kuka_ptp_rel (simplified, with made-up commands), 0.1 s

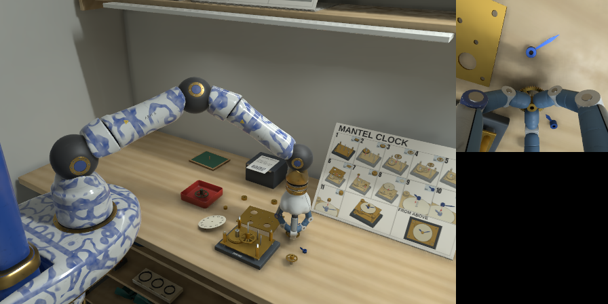R joints 24 67 -42 73 46 57 22, 449 -419 18, -1 -1 -100, -8 -100 1, 6, tips 0 -11 132, 9 5 132, -11 6 132. Torso joints 558. Base. Camera -446 -791 766, 74 50 -45, 56 -83 0

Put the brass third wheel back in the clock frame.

GRIP(0.0)
